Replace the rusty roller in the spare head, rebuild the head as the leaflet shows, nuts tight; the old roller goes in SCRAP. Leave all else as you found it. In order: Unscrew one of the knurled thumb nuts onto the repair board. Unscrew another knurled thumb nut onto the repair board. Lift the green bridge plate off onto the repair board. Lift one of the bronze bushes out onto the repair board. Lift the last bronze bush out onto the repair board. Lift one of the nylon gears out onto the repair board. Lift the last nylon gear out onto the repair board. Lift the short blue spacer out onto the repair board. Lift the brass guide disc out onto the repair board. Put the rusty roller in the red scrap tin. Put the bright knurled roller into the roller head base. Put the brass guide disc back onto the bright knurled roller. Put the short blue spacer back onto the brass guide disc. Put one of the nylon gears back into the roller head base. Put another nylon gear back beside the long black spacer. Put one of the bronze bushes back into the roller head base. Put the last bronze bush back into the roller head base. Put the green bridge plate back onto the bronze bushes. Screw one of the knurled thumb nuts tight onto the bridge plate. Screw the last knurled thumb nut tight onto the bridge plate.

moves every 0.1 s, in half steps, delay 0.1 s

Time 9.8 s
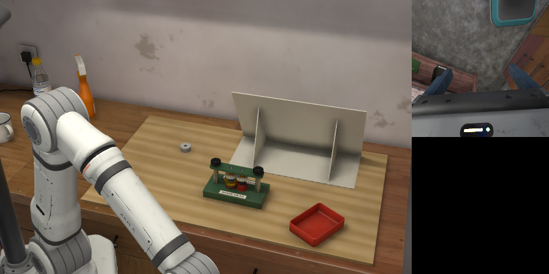C533 R489724404500600500481500598110e429626463

R499498502500500500465 B500500500
R502496515500502500500
R505492533500506500500
R507484559500510500500
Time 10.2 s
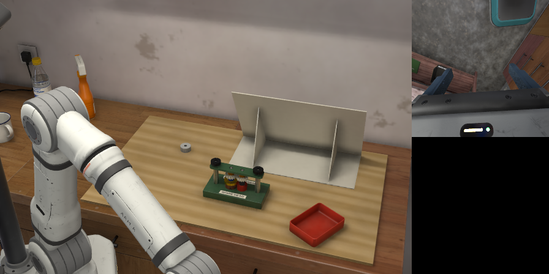C533 R489724406500600500482500598104e428625465

R510480584500512500500
R512476600500514500500
R513474604500516500500
R514474605502516501500
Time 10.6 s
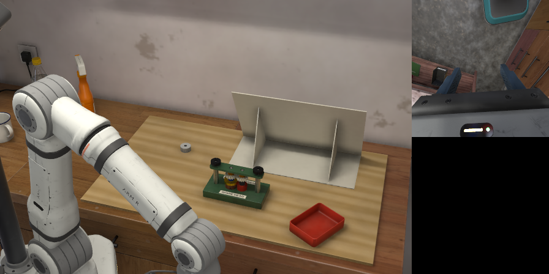C533 R491720422500600499490501599075e423624472

R514474605502516501500
R514472605502516499500
R512472606502516499500
R512474606502516501500
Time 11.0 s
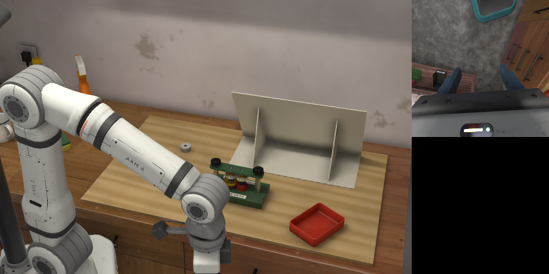C533 R494714444500600499502501600075e414623479

R514474607502516501500
R516474607502516501500
R514474607502516501500
R514474607502516501500
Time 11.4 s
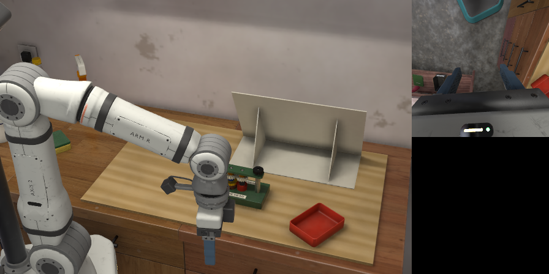C533 R498708470500600499516501599075e409623481

R514474605502516501500
R514474607502518501500
R516474607502518499500
R516474607502516501500
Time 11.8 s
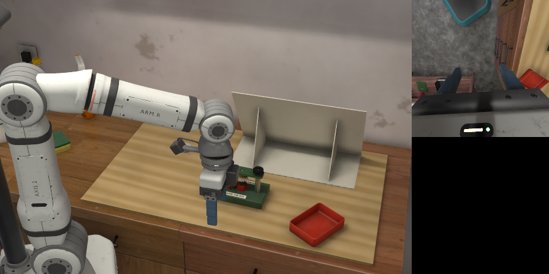C533 R500703490499600499527501596075e411623481

R514474607502516501500
R516476607502516501500
R516476607502516501500
R516478607502516501500
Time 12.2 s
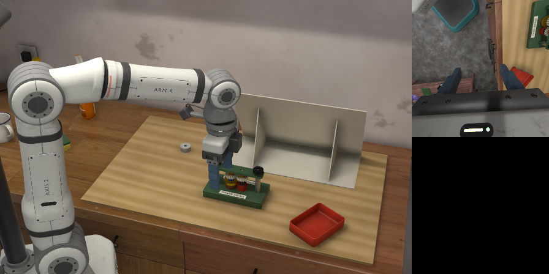C533 R503697514500600499539501592075e417623483

R516480607502516501500
R514482607500516500500
R515484609500516500500
R515486609502516501500
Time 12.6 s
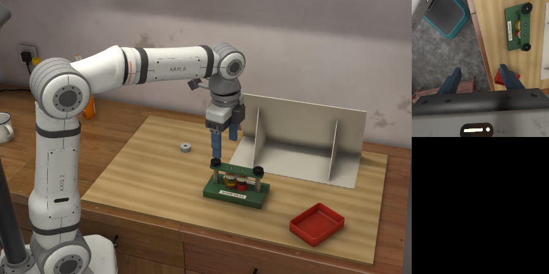C533 R507692537500600499550501587075e427624490

R515488609502518501500
R514490607502518499500
R514494607501516498500
R514496607500516500500
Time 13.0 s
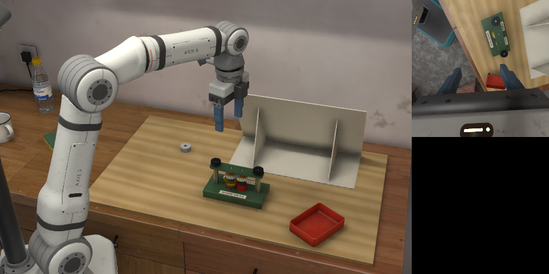C533 R510690561500600500561501579075e438629503

R513498608502516501500
R515498609502516501500
R514498607500516500500
R513502602500516500500
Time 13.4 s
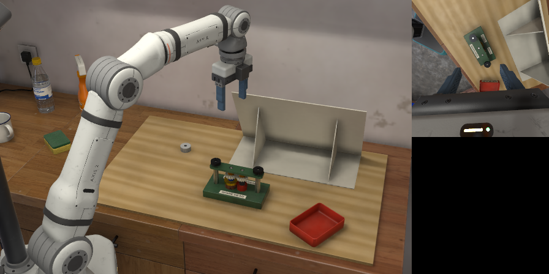C533 R513689584500600500570501571075e448638519

R512502593502514501500
R509500567502510499500
R506500542501506498500
R502498520
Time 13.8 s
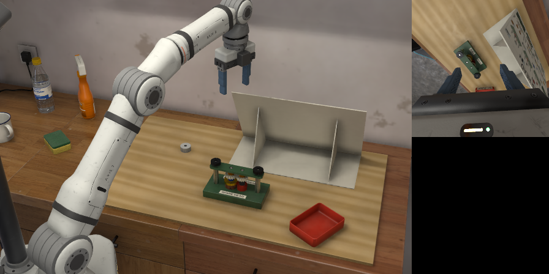C533 R516689605500600500578500563075e458655537

hold
hold
hold
hold
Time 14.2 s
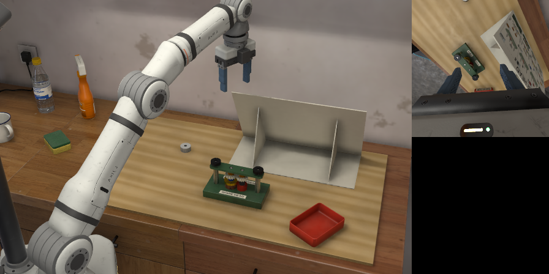C533 R516689607500600500578500563075e459656538

R496508493500494500500
R488518484500486500500
R478532470502474501500
R468548459502462501500
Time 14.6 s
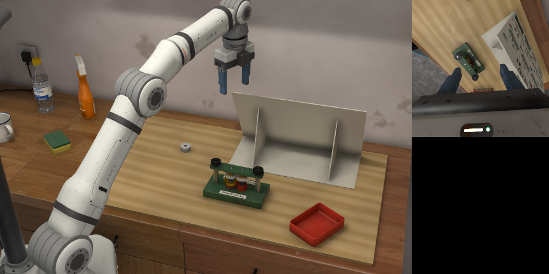C533 R515691605500600500575500566075e456652536

R463560451500454500500
R460566446500450500500
R458568446500450500500
R459566444500450500500
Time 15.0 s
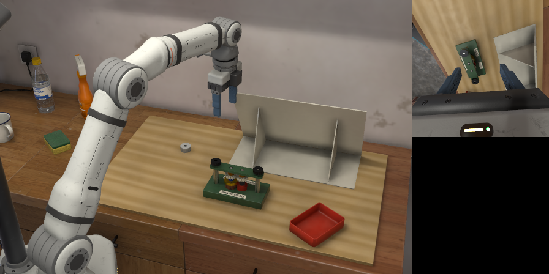C533 R506706594500600500545500589075e445638522

R461562449498452499500
R466556454498458499500
R474542467500470500500
R484524478500482500500
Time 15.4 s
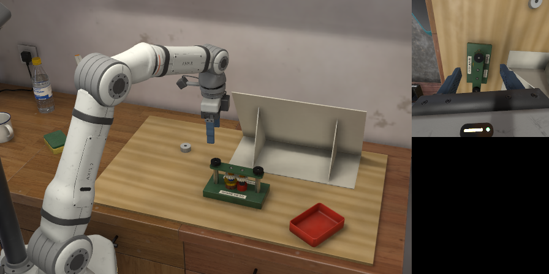C533 R499717584500600500515500599075e440634516

R492510491499490502500
hold
hold
hold
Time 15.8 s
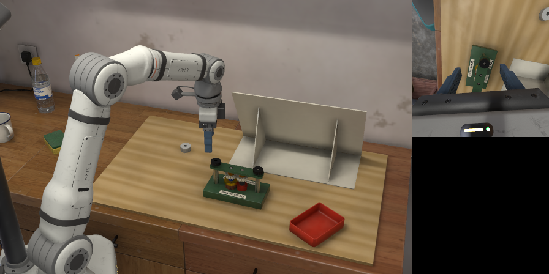C533 R496721581499600500506500600075e439633514

R502502501501512498469
R504506501501528498500
R504510501500550500500
R506514502500570500500
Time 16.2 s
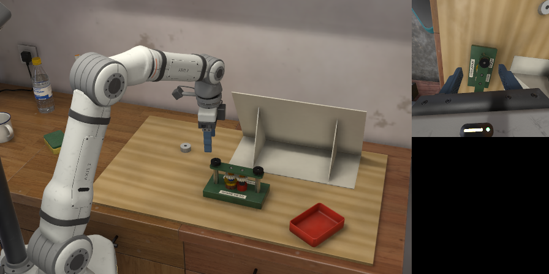C533 R497721581500600500516500599065e439633514

R508516502500582500500
R510516503500588500500
R509516505500592500500
R509516505500592500500
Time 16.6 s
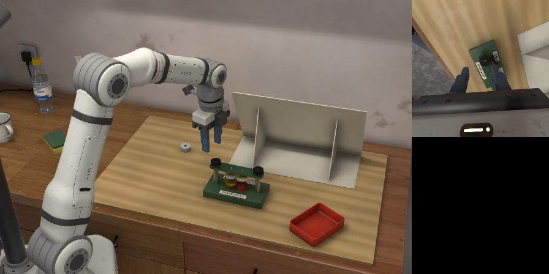C533 R498725582500600500568500573044e441634516

R508518502500590500500
R508518502500590500500
R507516504500590500500
R507516504500586500500
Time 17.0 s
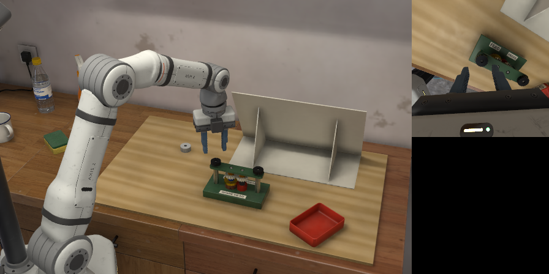C533 R500729583500600500599500513044e443635518

R506518502500568500500
R506518502500548500500
R502518501500526500500
R500514500
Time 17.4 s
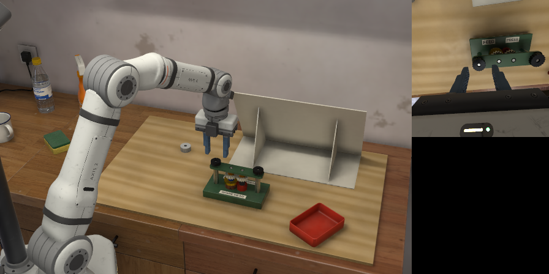C533 R502733583500600500592500462044e445637520

R500508500
R500502500500500500500
hold
hold
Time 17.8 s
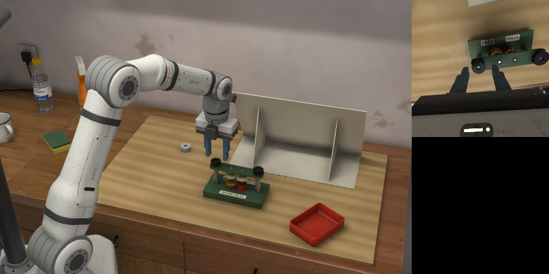C533 R502735583500600500591500458044e445637520

R496512501
R493526502
R496528501
R498522499
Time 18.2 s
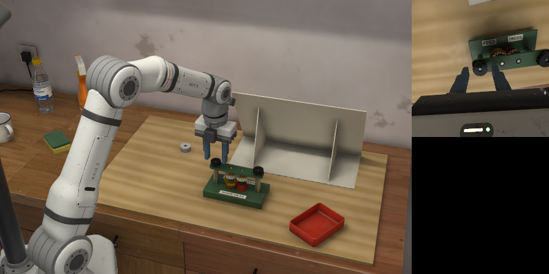C533 R501738584500600500591500458044e446638521

hold
R500502500
R500500500500500500477
hold
hold
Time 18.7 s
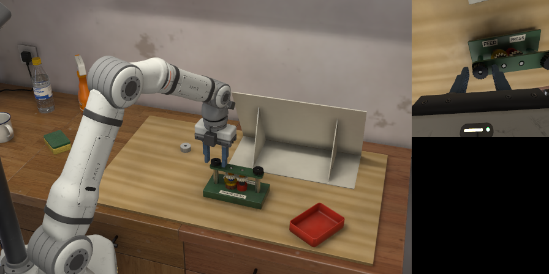C533 R501740584500600500591500458044e446638522

hold
hold
hold
hold
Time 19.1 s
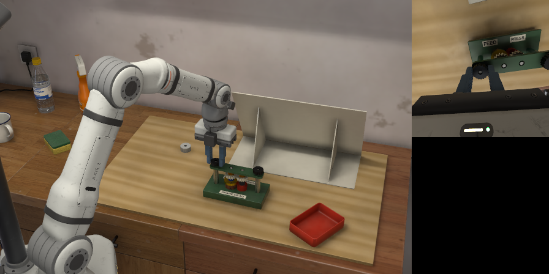C533 R501741584500600500591500458028e446638522

hold
R500498500500462500490
R500498500500424500500
R500498500500404500500
R500498500500394500500
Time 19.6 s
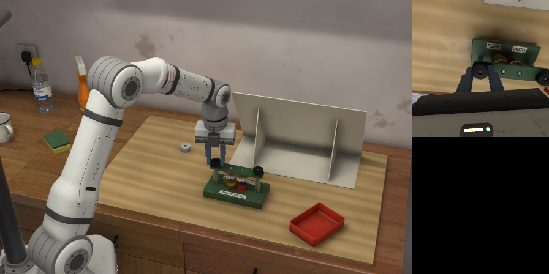C533 R501741584500600500600500494028e446638522

R500498500500390500500
R500498500502390501500
R500498500502390501500
R500498500500390500500
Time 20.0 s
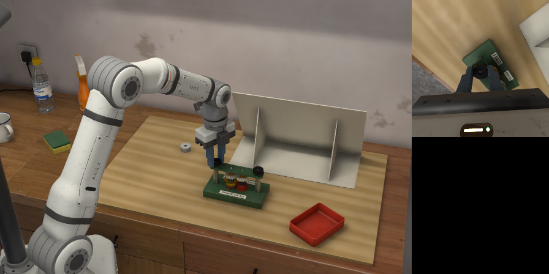C533 R501741584500600500572500569028e446638522

R500498500500388500500
R500498500500388500500
R500498500502390501500
R500498500502390501500
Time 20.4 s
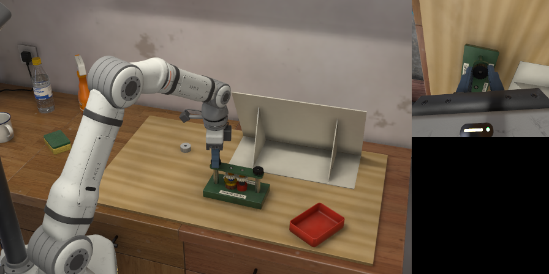C533 R501740584500600499496501600028e446638522

R500498500502390501500
R500498500502390501500
R500498500502388501500
R500498500502388501500
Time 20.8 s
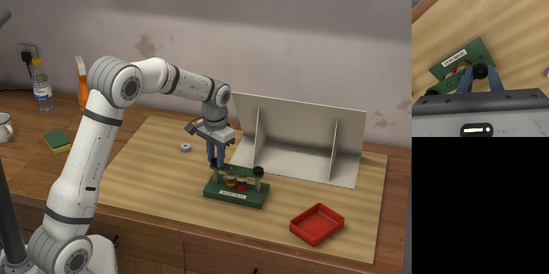C533 R501740584500600499423501564028e446638522

R500498500502390501500
R500498500502390501500
R500498500502390501500
R500498500502390501500
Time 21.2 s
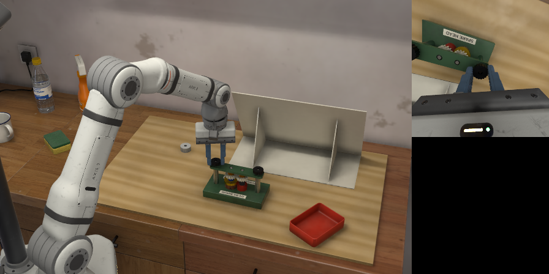C533 R501740584500600500401500486028e446638522

R500498500500388500500
R500498500500388500500
R500498500500390500500
R500498500500390500500
